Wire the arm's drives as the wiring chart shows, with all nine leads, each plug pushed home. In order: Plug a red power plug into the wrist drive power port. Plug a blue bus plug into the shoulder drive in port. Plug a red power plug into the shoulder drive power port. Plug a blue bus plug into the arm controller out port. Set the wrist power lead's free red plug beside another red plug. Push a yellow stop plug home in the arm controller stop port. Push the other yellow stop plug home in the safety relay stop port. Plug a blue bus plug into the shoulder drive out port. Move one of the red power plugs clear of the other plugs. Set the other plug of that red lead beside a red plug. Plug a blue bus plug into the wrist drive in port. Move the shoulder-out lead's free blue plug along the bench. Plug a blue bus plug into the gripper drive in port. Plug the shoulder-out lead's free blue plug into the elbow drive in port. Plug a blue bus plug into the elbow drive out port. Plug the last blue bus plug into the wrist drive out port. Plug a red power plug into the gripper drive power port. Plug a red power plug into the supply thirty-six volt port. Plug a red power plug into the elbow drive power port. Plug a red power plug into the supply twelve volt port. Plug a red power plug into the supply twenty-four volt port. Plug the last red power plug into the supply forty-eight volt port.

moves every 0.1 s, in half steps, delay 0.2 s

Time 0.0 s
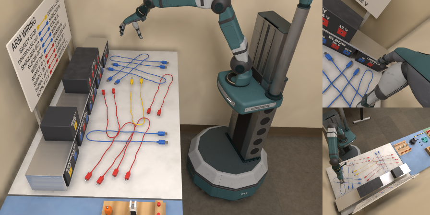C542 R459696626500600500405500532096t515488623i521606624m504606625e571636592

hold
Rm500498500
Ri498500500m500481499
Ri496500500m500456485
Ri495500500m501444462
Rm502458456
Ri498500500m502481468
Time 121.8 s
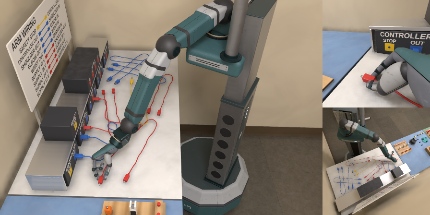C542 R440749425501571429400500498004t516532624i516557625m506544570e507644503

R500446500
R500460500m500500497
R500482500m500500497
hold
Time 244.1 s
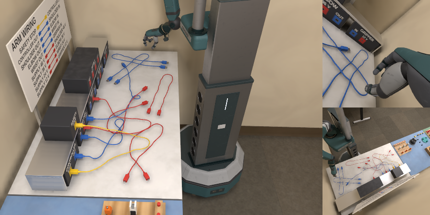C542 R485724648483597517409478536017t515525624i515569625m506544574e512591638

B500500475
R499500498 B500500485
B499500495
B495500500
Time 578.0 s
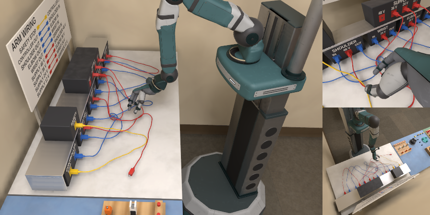C542 R470723495462570440434525571018t515524624i515570626m506544574e511592509

R517524393507464514500
R517524393507464514500
R514524395507466514500
R514524399505468514500
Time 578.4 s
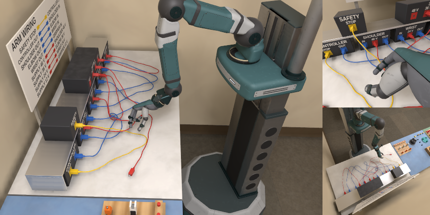C542 R474728473471571436416513552018t515524624i515570626m506544574e509600494

R513520413505474512500
R512516431503478510500
R509510454502486508500
R503506478
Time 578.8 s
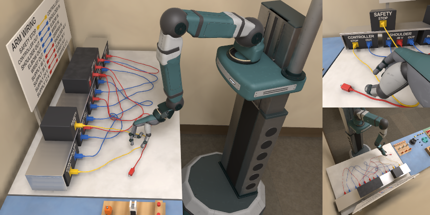C542 R477733454479572434406502533018t515524624i515570626m506544574e511608481

hold
hold
R500502496
R493512480498498500500
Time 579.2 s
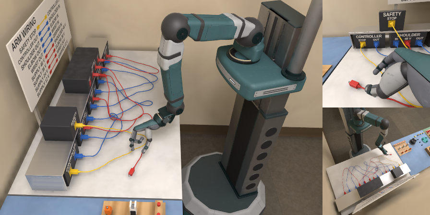C542 R478734450480571433404499529018t515524624i515570626m506544574e512611477

R484522461498496500500
R479528451498494500500
R477532449496494500500
R481538455496496502500
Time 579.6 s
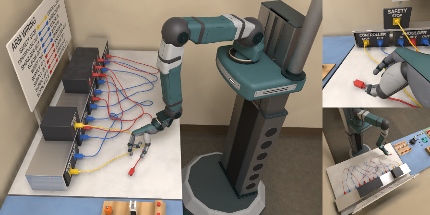C542 R475737444481571432404500526018t515524624i515570626m506544574e512614475

R486542467498496502500
R491538481
R498532494
R500518502
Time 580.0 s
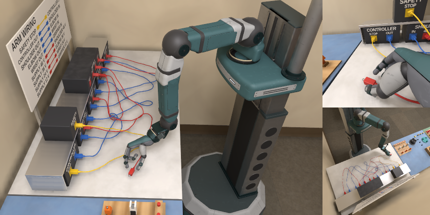C542 R472745435483569430403500523018t515524624i515570626m506544574e513622470

R500506502
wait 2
Rt499504500i499495500
hold
Ri500494500
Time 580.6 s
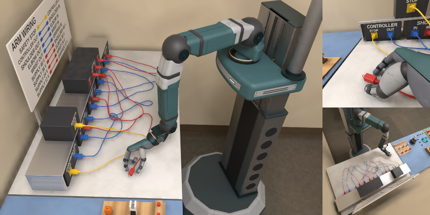C542 R472749435483569429403500523018t516524624i515570626m506544574e513627470

Rt500504500i501493499
Ri501493499
Rt499504500i500494500
Rt499504500
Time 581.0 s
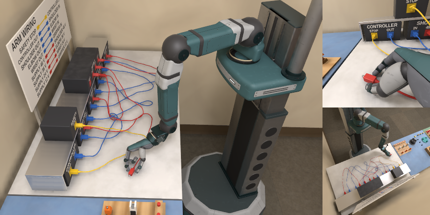C542 R472748435483569429403500523011t516528624i515564626m506544574e513627470

Ri500496500
Rt500505499i501494498
Rt501517494i503482493m500500497
Rt502529488i505472486
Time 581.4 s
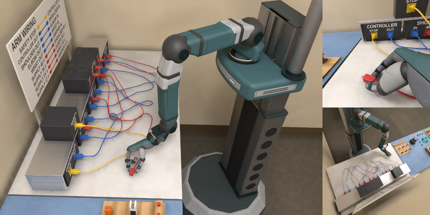C542 R472748435483569429403500523006t516530625i516559626m506544574e513627470

Rt502532486i506470484m500500497
Rt502525490i505475488m500500497
Rt501517494i503482492m500500497
R502488502t500513496i502485495m500500497
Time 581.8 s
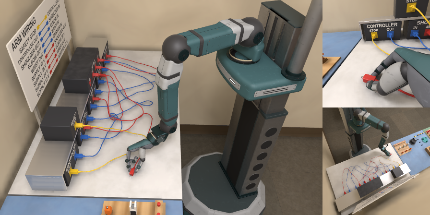C542 R472749435483569429403500523003t517533624i517557625m506544571e513627470

R508466506m500500497
R511450511i501485494m500500497
R511448513m500500497
R507460508t502518494i503482492m500500497
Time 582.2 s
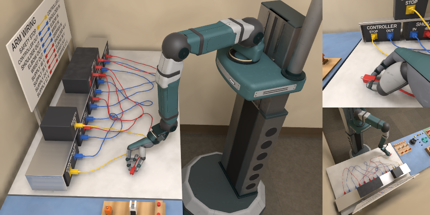C542 R473746435483569430403500523004t516532624i516558626m506544568e513624470

R504480502t503522492i504479491m500500497
Rt502515496i502486495
Rm500501498
Rt502515495
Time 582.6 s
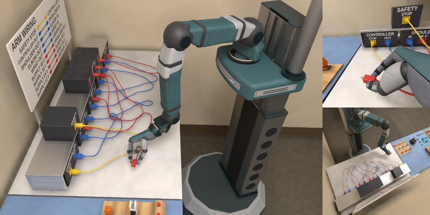C542 R474737437483569430403500523004t515532624i516557625m506544564e514615471

R503494516496506496500i503485494
R505482546494514492500
R505472574491522487500
R507468591489528485500
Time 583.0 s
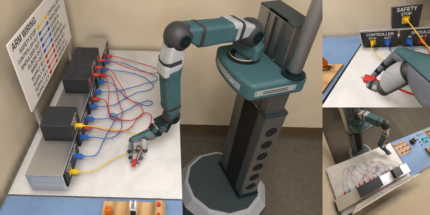C542 R475737438483569429403501525004t515532624i516558626m506545562e514615471

R506464595487532485500t503518494i503482493
R506464595487534485500t503521493i503479491
R508464595487534485500t504524491i503476489
R508466595487534487500t504527489i502473486
